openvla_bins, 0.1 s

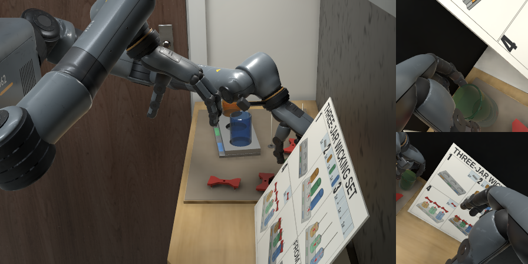R -27 -37 1144, 4 90 44, 99 2 -14, 96, tips 17 -13 122, 29 106 123, 6 107 125, -18 107 121. L 223 66 1383, 4 90 44, -89 -17 43, 38, tips 17 -8 124, 27 -81 125, 6 -44 74, -13 -40 67. Base. Camera 753, -4 -90 -44

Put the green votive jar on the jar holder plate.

128 128 128 128 128 128 255 128 128 128 128 128 128 128 128 128 128 128 128 128 130 129 128 128 128 87 128 127 128 128 130 128 128 128 128 128 128 128 128 128 128
